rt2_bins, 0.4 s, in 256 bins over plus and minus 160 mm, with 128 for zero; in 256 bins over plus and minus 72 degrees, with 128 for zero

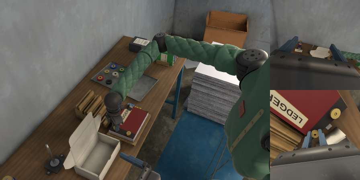R 706 -170 68, 0 0 -100, -55 83 0, 23. L 630 323 506, 88 -48 -7, -47 -88 12, 110. Base. Camera 543 626 1116, 5 -72 -69, -100 -6 -1

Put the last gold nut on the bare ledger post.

0 128 128 125 128 128 143 255 128 128 128 128 128 128 0 128 128 128
